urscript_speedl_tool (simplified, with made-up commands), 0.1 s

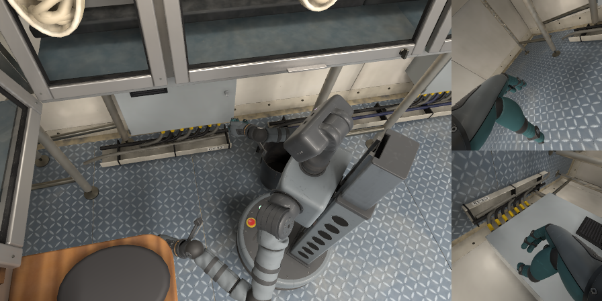R 102 1181 864, 11 42 90, -91 41 -8, 29, tips 15 25 124, 23 68 125, 6 69 125, -10 40 66, -22 39 60. L -196 1229 298, -14 99 5, 95 15 -29, 96, tips 15 12 123, 21 -106 124, 4 -106 125, -13 -107 122, -28 -104 102. Camera 1642, 2 86 51, 100 -3 0

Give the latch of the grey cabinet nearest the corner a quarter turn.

right: speedl(in_tool([-0.077, 0.029, 0.065, -0.01, -0.65, -0.40]), a=5)
right: rq_move(178)
right: set_thumb([0.000, 0.000, 0.000])
right: set_index([0.000, 0.000, 0.000])
right: set_middle([0.000, 0.000, 0.000])
right: set_ring([0.000, 0.000, 0.000])
right: set_little([0.000, 0.000, 0.000])
left: speedl(in_tool([0.000, 0.000, 0.000, 0.00, 0.00, 0.00]), a=5)
left: rq_move(0)
left: set_thumb([0.000, 0.000, 0.000])
left: set_index([0.000, 0.000, 0.000])
left: set_middle([0.000, 0.000, 0.000])
left: set_ring([0.000, 0.000, 0.000])
left: set_little([0.000, 0.000, 0.000])
